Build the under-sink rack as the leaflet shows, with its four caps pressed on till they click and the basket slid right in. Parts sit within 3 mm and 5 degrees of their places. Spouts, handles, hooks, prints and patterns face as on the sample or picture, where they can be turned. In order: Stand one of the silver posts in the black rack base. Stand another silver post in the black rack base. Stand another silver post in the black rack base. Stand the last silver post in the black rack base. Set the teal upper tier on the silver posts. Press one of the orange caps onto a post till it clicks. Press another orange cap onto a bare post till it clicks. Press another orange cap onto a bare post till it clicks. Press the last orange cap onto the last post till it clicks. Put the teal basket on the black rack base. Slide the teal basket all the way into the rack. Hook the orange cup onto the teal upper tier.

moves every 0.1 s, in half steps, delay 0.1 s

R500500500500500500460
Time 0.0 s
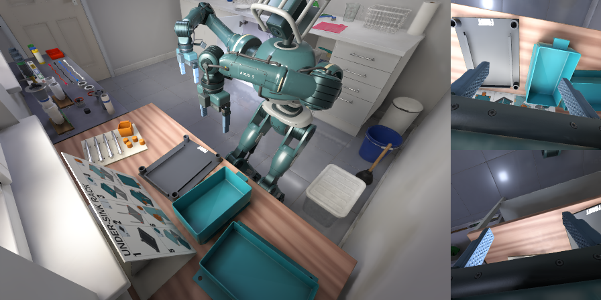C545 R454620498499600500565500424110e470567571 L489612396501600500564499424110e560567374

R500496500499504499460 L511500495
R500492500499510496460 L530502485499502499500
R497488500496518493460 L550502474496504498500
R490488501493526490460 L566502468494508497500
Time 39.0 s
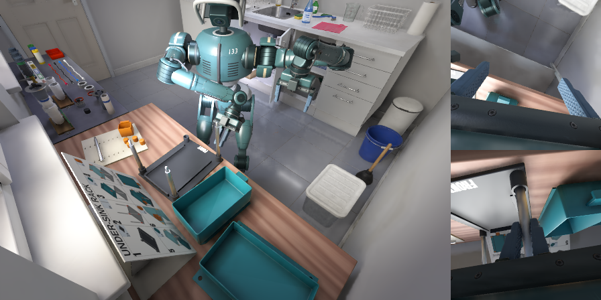C545 R491655415460571441582499443016e442589451 L562615428501600501582500442110e618585471

R500530503504498499500
R500534503
R499534501
R500532503
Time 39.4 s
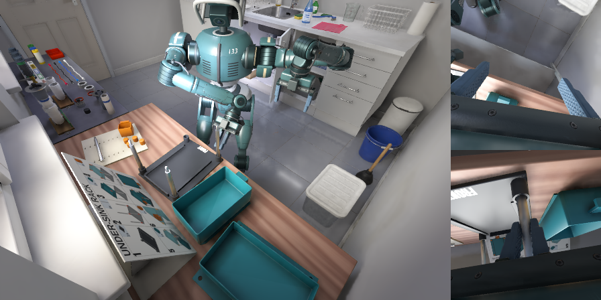C545 R491660414461571441583499444016e443592451 L562615428501600501582500442110e618585471

R500524503
hold
R500516503506500497500
hold
R500514503
R500508503504500499500
R501502501501500499516
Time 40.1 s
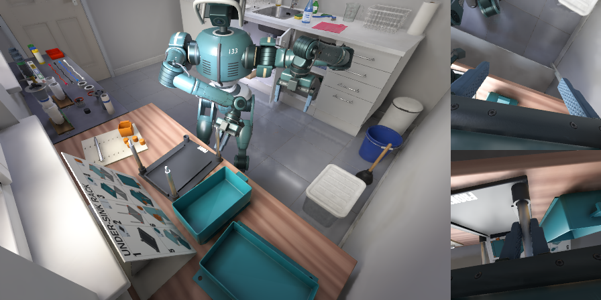C545 R491662415460570441583499444016e444593451 L562615428501600501582500442110e618586471

hold
hold
hold
hold
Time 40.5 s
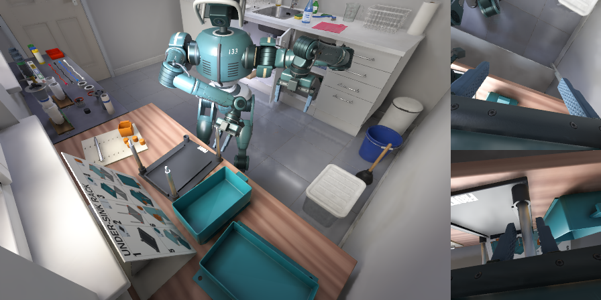C545 R491662415461571441583499444032e444593451 L562615428501600501582500442110e618586471

hold
R508482512
R516462523
R522452532499502499500
R520452533500504494500
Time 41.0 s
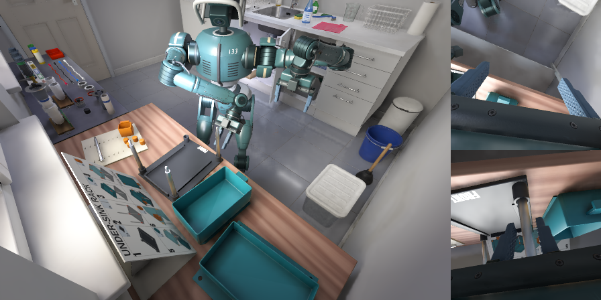C545 R492658417461571441583499444032e444591451 L562615428501600501582500442110e618585471

R503452535500512486500
R483454538499520479500e465470503
R461464534499524473500e443460507
R443474530499524473500e421468509
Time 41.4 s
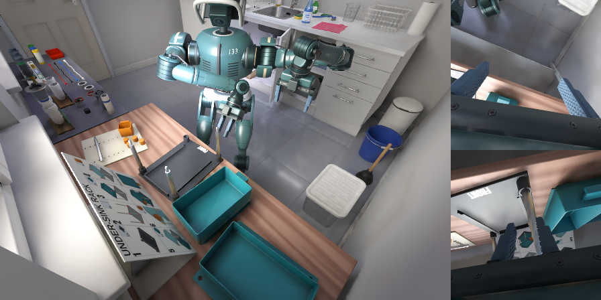C545 R493647425463574444577491437032e441585451 L562615428501600501582500442110e618585471

R430484525499524473500
R422490522499526470500
R417494518499526470500
R416496516499524473500
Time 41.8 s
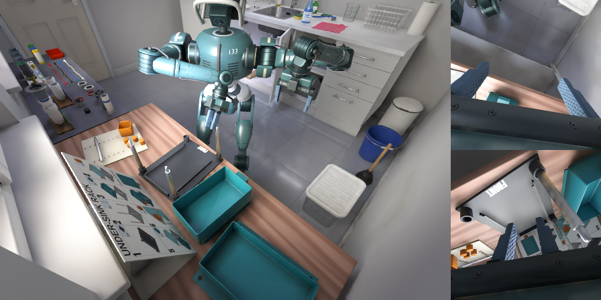C545 R479643431471581450561475425032e421581454 L562615428501600501582500442110e618586471

R412496515499524473500
R409498512499524473500
R405498507499524473500
R404500503499524473500
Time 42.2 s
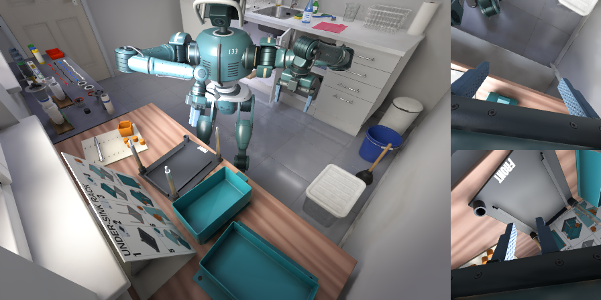C545 R460642434480586454540464416032e396584464 L562615428501600501582500442110e618586471

R401502500501524472500e397540600
R400504496501524472500e406540611
R396506492498524472500e422534618
R396506489498524472500e440524617
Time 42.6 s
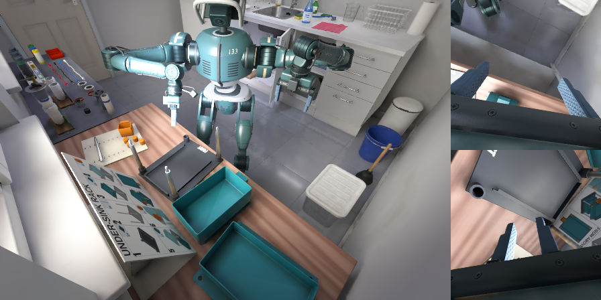C545 R436642433493590456512457410032e369593492 L562615428501600501582500442110e618585471

R397508487499524473500
R397510484499524473500
R397512484499524473500
R400514485498524472500
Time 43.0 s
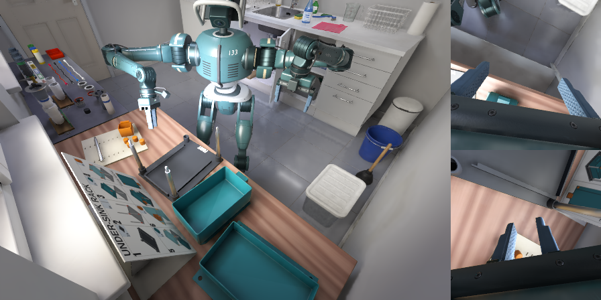C545 R416644430503590456490457410032e363597509 L562615428501600501582500442110e617586471

R401516486499524470500
R403518487501524472500e494504547
R407520489499522473500e498500535
R411522491498522472500
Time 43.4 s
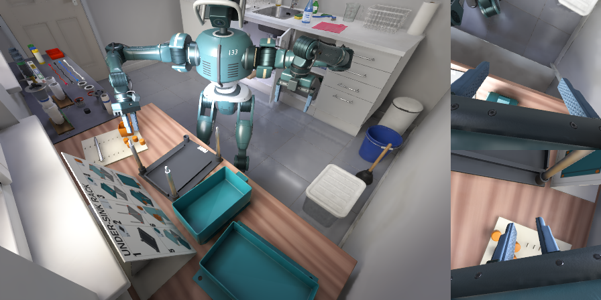C545 R395647427515588455465462414032e361600523 L562615428501600501582500442110e618586471

R413524492498524472500
R414524493499524473500
R418524495501524472500
R422524496499524470500
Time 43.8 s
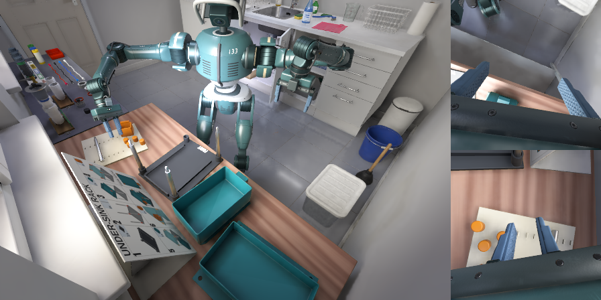C545 R373653425527583450442473423032e361601527 L562615428501600501582500442110e618585471

R425526497498524472500
R429526495499522473500
R435528495499522473500
R442528497499522473500
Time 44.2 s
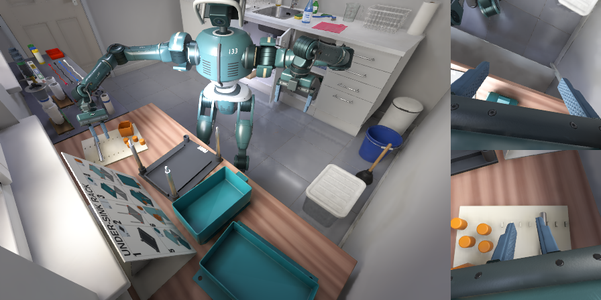C545 R359658424535576445427486434032e361602525 L562615428501600501582500442110e618585471

R458526499499518479500
R473522498500512486500
R487514498500506492500
hold
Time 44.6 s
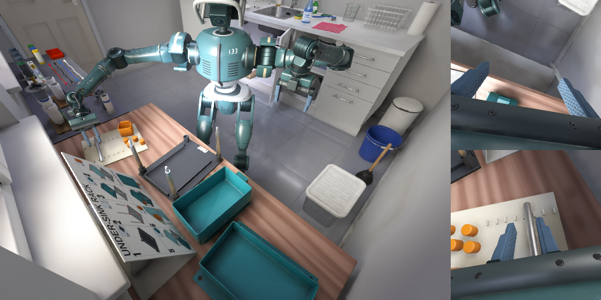C545 R349663423540570441417499444032e361605520 L562615428501600501582500442110e618585471

hold
R500500500
R500504500
R500518500500502503500
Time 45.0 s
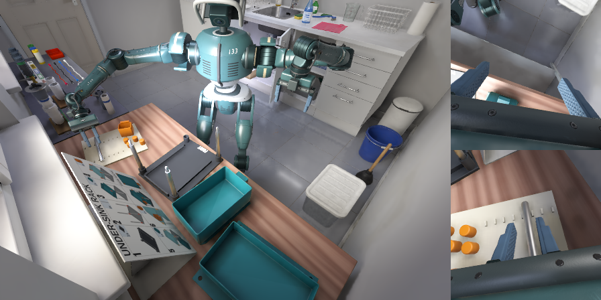C545 R349664423540569440417500444032e361606519 L562615428501600501582500442110e618585471

R501534501
R500542503
R499542501
R499536501
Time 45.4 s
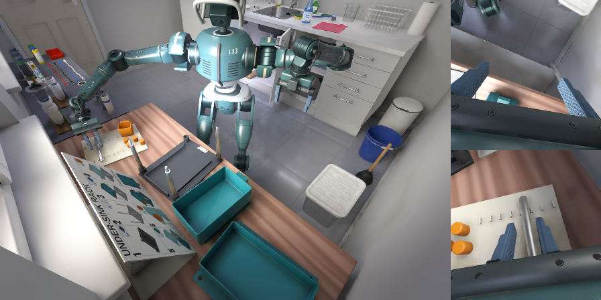C545 R349670423539570440416499445032e361607519 L562615428501600501582500442110e618585471

R500528500
R500514500
hold
R500500500
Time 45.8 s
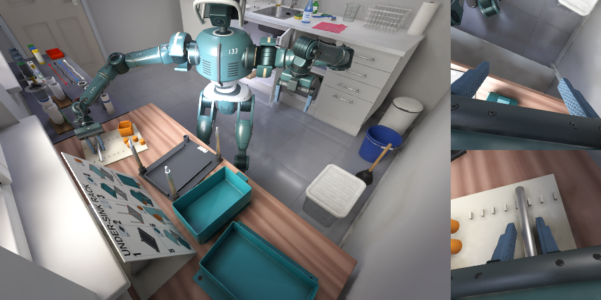C545 R349676423539570440416499445032e362610517 L562615428501600501582500442110e618585471

R500500500501500501468
hold
R500500500500500500500
hold
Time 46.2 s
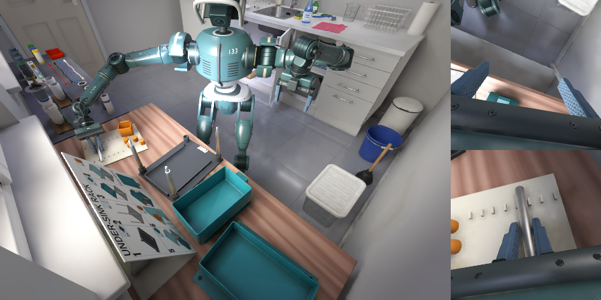C545 R349676423538570440416499445017e362610517 L562615428501600501582500442110e618585471

hold
hold
R500480500
R506460497503498500500
R524452494511492506500e496472498
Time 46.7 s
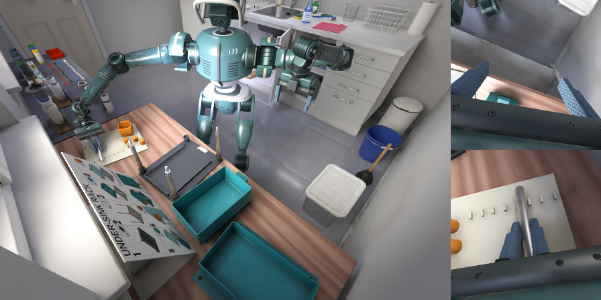C545 R349675423539570440416499445016e362609517 L562615428501600501582500442110e618585471

R544456486519486512500
R560458479524484513500
R567462478525482515500
R571462476525482518500
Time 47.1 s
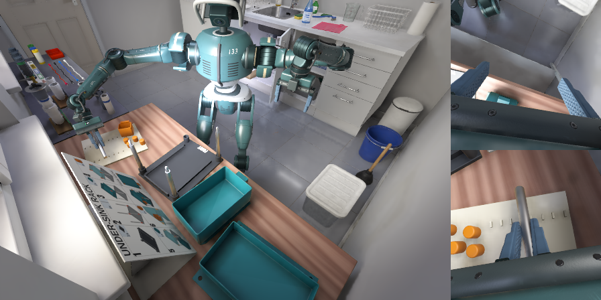C545 R357665420538580453421500438016e362604515 L562615428501600501582500442110e618585471

R576462478524482519500
R581464484522482518500
R584464487521482519500
R582466494521482519500
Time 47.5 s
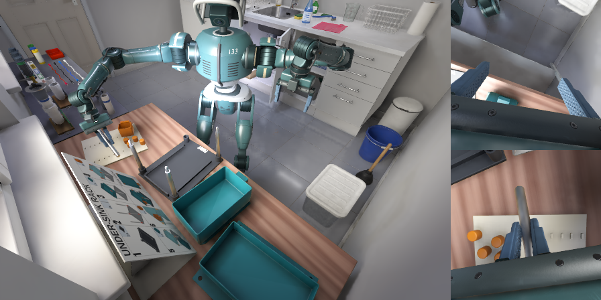C545 R374657416530591472430501428016e364599506 L562615428501600501582500442110e618585471

R576470499518484519500e517470459
R564478503514488515500e515474466
R548484504510492510500e512482475
R525492504506496506500
